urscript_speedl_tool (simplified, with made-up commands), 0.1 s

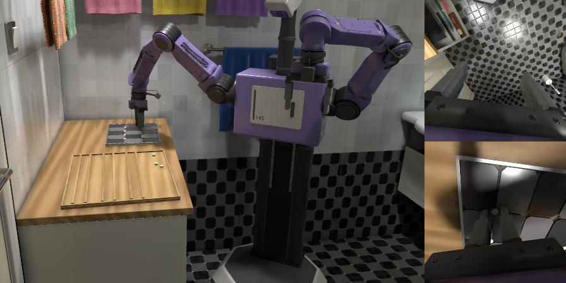R -322 569 1874, 0 100 0, 47 0 -88, 21. L 267 279 1121, 0 100 0, 92 0 -39, 94. Base. Camera 597, 1 33 95, 100 -3 0

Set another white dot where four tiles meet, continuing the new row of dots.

right: speedl(in_tool([-0.029, 0.052, -0.041, 0.00, 0.00, 0.00]), a=5)
right: rq_move(184)
left: speedl(in_tool([0.000, 0.000, 0.000, 0.00, 0.00, 0.00]), a=5)
left: rq_move(0)
set_base([0.000, 0.000, 0.00])
